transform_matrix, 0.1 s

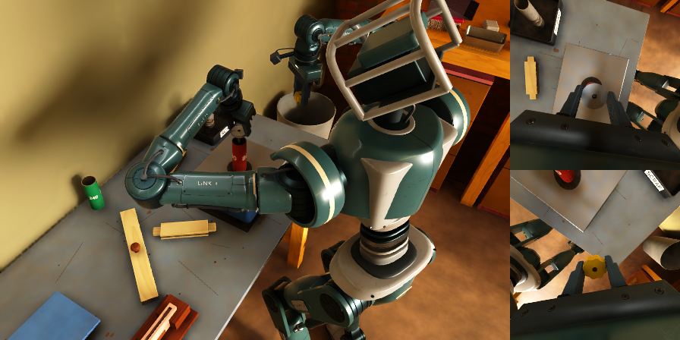R 363 -49 297, 0 1 -100, 97 -24 0, 37. L 381 155 262, 15 -31 -94, -90 -43 0, 45. Base. Camera -364 644 991, 57 -42 -71, -58 -82 2
right matrix: 0.241 0.971 0.002 0.363 0.970 -0.241 0.007 -0.049 0.008 0.000 -1.000 0.297; gripper: 0.037
left matrix: 0.403 -0.903 0.149 0.381 -0.847 -0.429 -0.314 0.155 0.348 0.000 -0.938 0.262; gripper: 0.045
base: 0.000 0.000 0.000

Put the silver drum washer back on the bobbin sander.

right gripper: 0.001
left matrix: 0.402 -0.903 0.151 0.381 -0.847 -0.429 -0.313 0.155 0.348 -0.003 -0.938 0.261; gripper: 0.035
